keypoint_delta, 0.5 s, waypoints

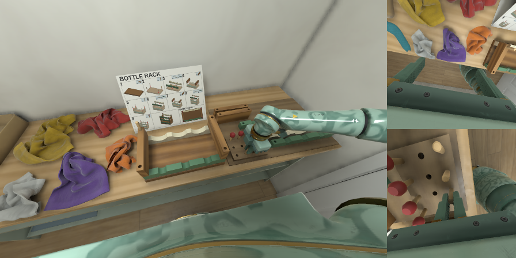R 251 526 282, 1 100 0, 20 0 -98, 10. L -527 175 228, 0 100 0, 98 0 20, 110. Base. Camera 595, 0 80 61, 100 0 0

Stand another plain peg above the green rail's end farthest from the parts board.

R498456500502500490498500510 L500500500 B500500500
